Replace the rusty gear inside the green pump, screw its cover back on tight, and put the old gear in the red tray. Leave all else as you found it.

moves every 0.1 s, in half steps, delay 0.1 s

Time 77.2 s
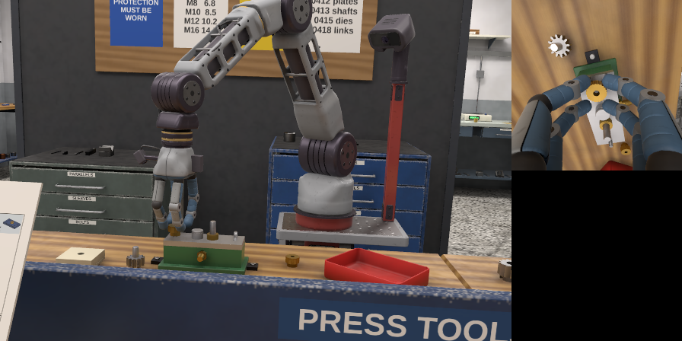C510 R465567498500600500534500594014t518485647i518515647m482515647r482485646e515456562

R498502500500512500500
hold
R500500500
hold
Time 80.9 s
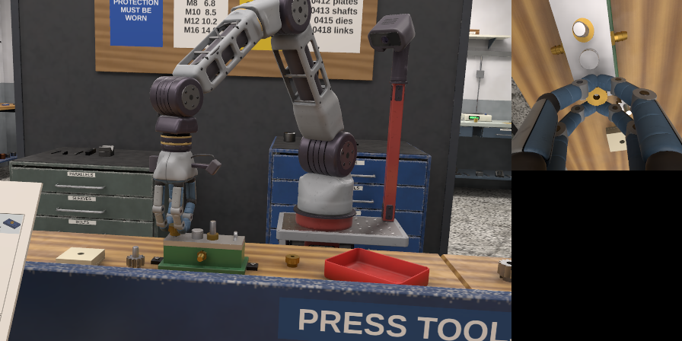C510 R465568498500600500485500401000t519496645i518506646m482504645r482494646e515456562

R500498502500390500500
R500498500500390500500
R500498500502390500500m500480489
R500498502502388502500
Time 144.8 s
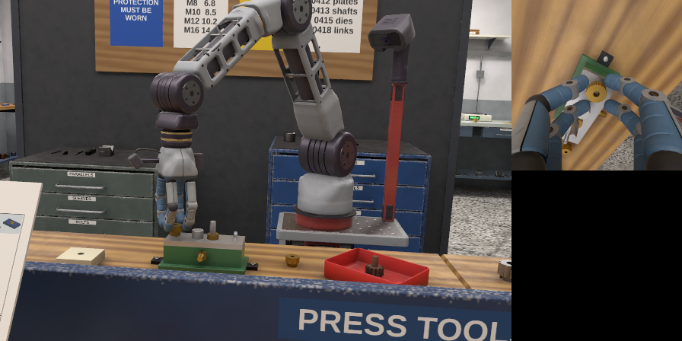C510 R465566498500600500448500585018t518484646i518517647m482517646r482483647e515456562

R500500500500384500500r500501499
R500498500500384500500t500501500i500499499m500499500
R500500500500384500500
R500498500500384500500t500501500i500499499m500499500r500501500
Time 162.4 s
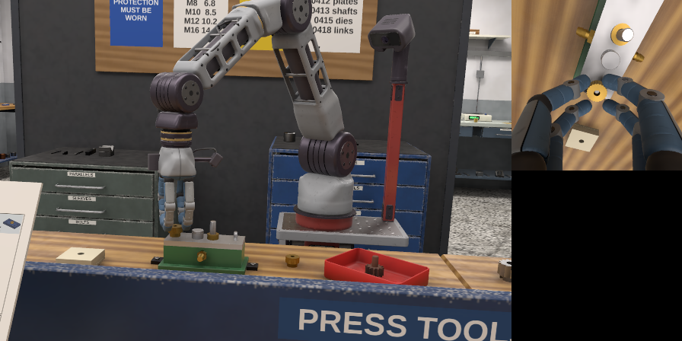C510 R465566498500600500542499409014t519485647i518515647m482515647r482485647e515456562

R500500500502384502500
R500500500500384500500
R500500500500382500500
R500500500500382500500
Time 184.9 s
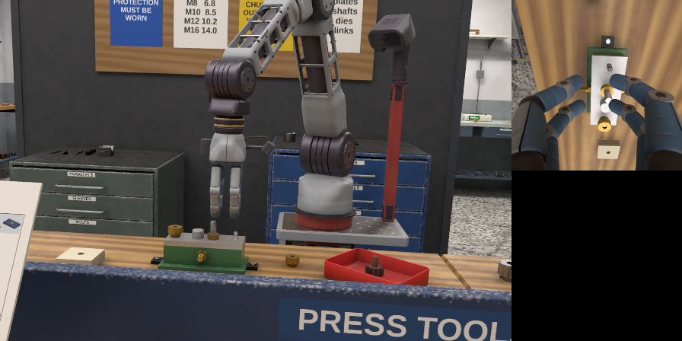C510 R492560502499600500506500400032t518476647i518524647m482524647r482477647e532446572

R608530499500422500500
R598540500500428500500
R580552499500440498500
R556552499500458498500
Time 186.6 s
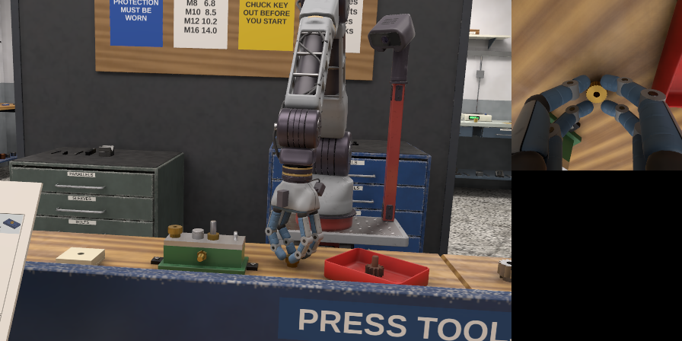C510 R523582501500600500576500435012t518485645i518513644m482513644r482487644e540449562

Ri500507502r500493502
hold
hold
Rt500501500i500499500m500498500r500501500
Rt500504500i500495500m500495500r500505500
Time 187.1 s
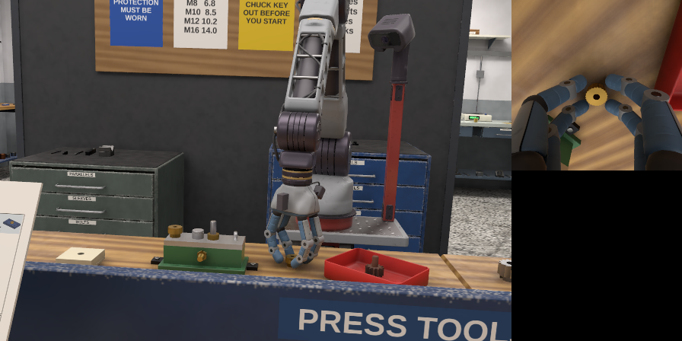C510 R523583501500600500576500435022t518481646i518519646m482519647r482481646e540449562

hold
Rt500504500i500495500m500495500r500505500
Rt500504500i500495500m500495500r500505500
Rt500504500i500495500m500495500r500505500
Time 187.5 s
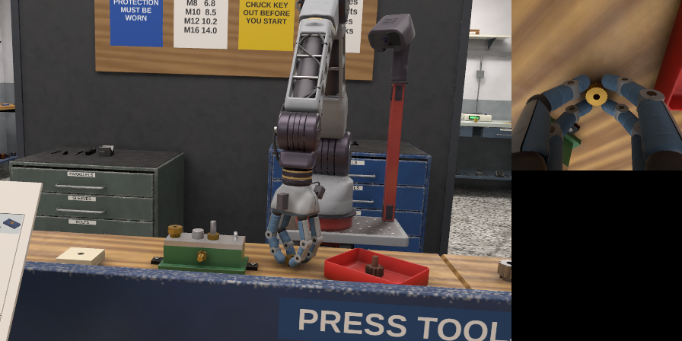C510 R523583501500600500576500435012t518485646i518513646m482513647r482486647e540449562

Rt500504500i500495500m500495500r500505500
Rt500504500i500495500m500495500r500505500
Rt500504501i500495500m500499500r500505500
Rt500501500i500498499m500498499r500502499
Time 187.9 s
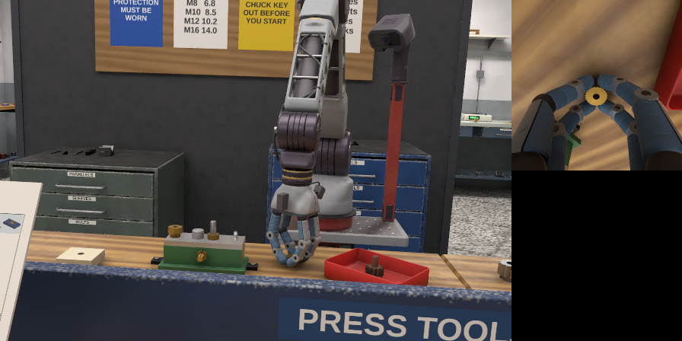C510 R523583501500600500576500435003t518490646i518509647m482509647r482491647e540449562

R500502500t500504497i500491495m500490495r500509495
Rt500509494i500484491m500482491r500516491
R500496500t500512494i500481490m500480490r500519490
R498478500500496500500
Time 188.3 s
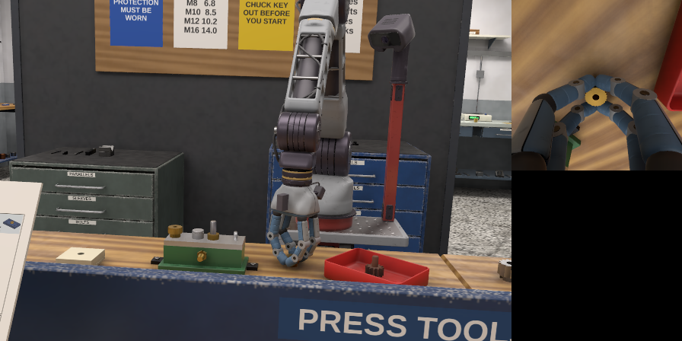C510 R523583501500600500576500435000t519492645i518505645m482505645r482494645e540449562

R492456499500488500500
R474432496500462500500
R456420492500432500500r500518491
R443428491502410500500i500487493
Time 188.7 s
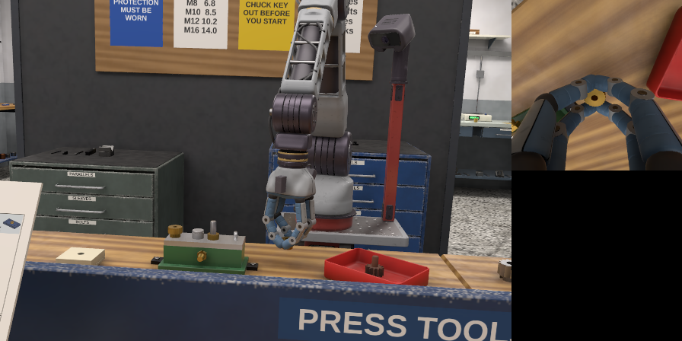C510 R520572501500600500588500452000t519495644i518502644m482505645r482493645e540447567

R435446489502398500500
R431464486500392500500
R431474488500390502500
R435490489500396502500
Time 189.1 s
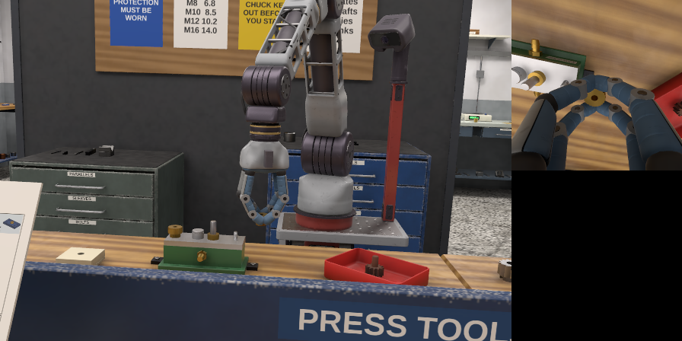C510 R506561498501600500597499526000t519495644i518502644m482505645r482493645e537446571

R441502489500404502500
R460514493500434502500
R482518498500468500500
R496514500500490500500
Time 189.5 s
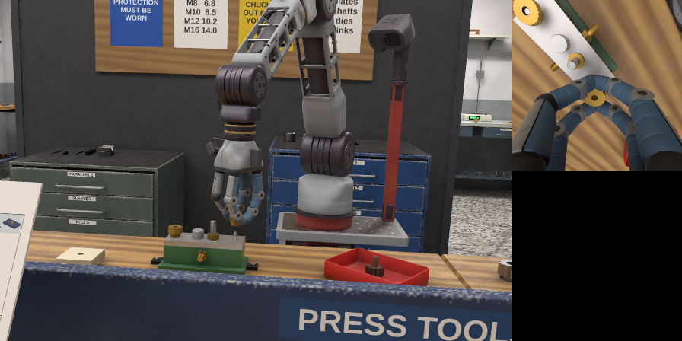C510 R495562496500600500566500575000t519495644i518502644m482505645r482493645e531448567

R498506500
R500500500500500502500
hold
hold
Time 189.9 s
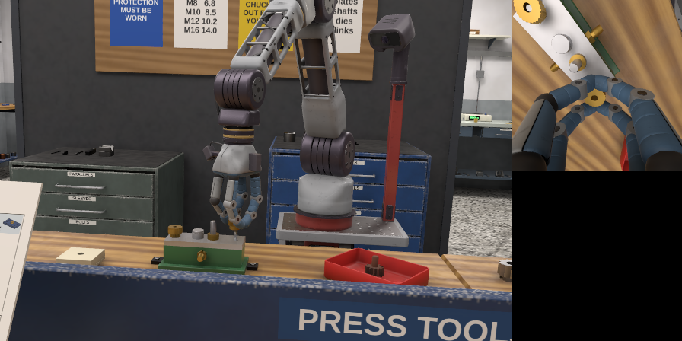C510 R495564496500600500564500576000t519495644i518501644m482505645r482493645e531449566

R502502500
R504508502
R502510502
R500510500
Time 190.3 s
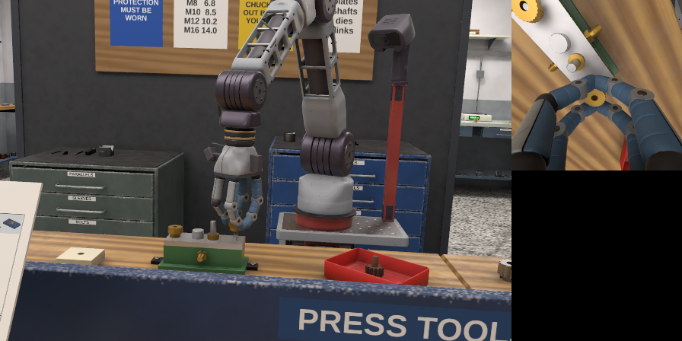C510 R495565497500600500565500576000t519495644i518501643m482505645r482493645e531449566

R500510500
R500512500
R500512500
R500510500
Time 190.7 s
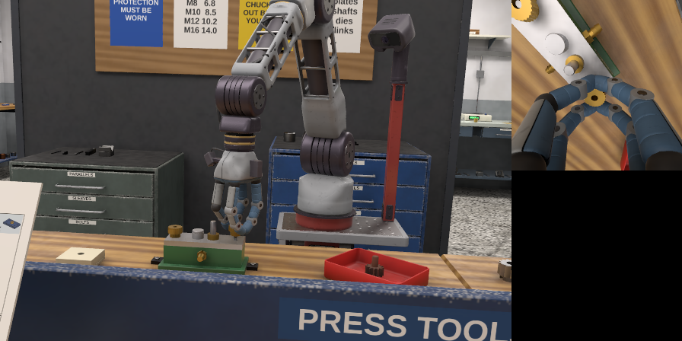C510 R495567496500600500565500576000t519495644i518501643m482505645r482493645e530449565

R500506500
Rt499508496
hold
hold
R500500498500508500500
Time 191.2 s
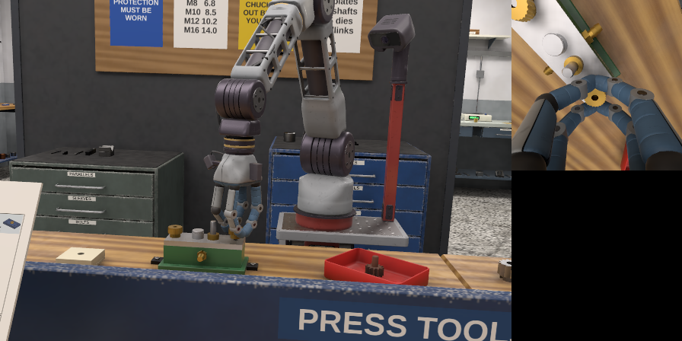C510 R495568497500600500565500576000t519495644i518501644m482505645r482494645e530450565

R498500498500518500500
R498500498500538500500i500487493
R498500498500558500500
R498500498500582500500m500485492
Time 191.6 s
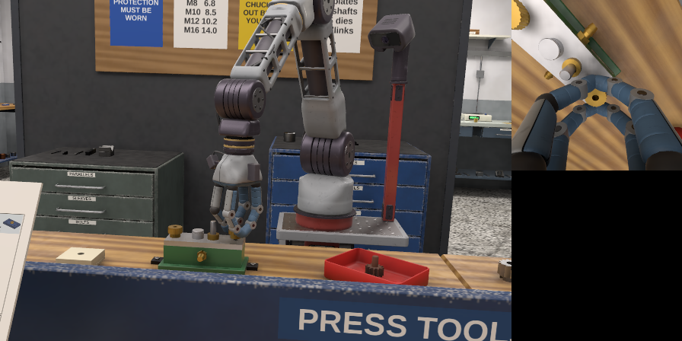C510 R495568496500600500575500566000t519496644i518501644m482502644r482497644e530450564

R500500498500600500500
R500500500500608500500r500515492
R498500500500608498500t499508496
R498500500500608498500
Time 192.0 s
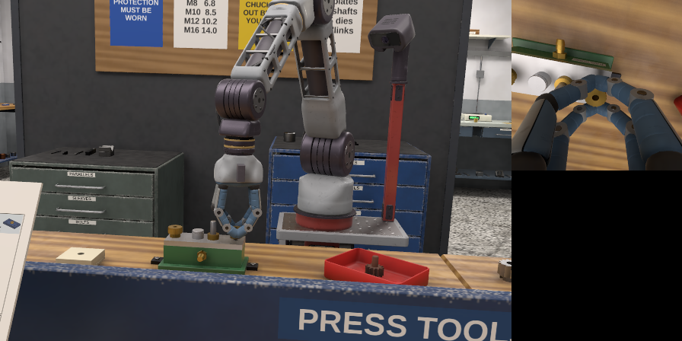C510 R495569496500600500600500503000t519495644i518501644m482502644r482497644e530450564

R498500500500610500500
R500500502500610500500
R500500502500608500500
R500500502500608500500
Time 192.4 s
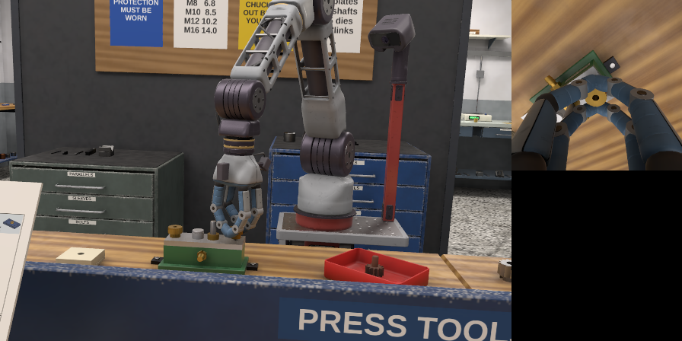C510 R495569496500600500571500429000t519496644i518501644m482503644r482497644e530450564

R500500502500608498500
R500500502500610498500
R500500502500610500500
R502500502500608500500
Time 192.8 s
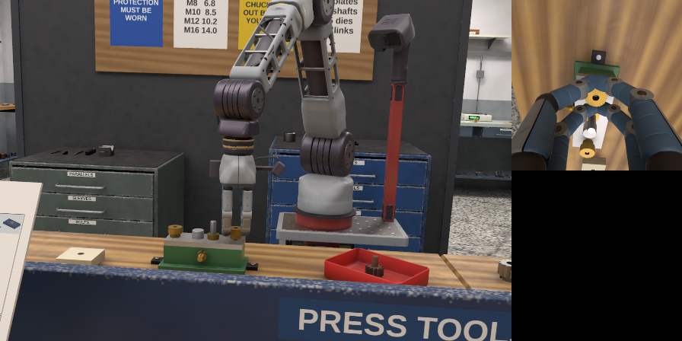C510 R495569496500600500497500400000t519496644i518501644m482503645r482497644e529450564

R502500502500608500500
R502500502500608498500
R502500502498608498500
R502500502498610500500
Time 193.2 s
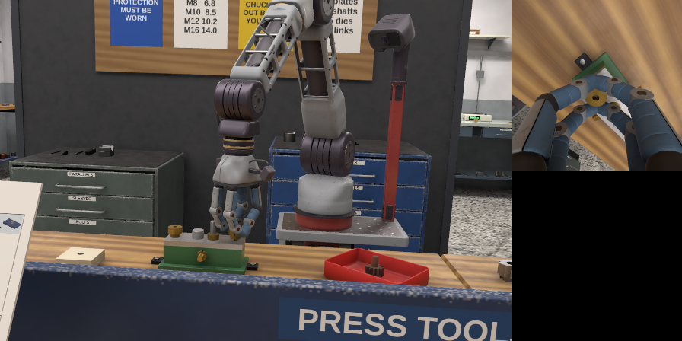C510 R494569496500600500426500433000t519496644i518501644m482503645r482497644e529450564

R502500500500610500500
R502500500500608498500
R502500500500608498500
R502500500500610500500
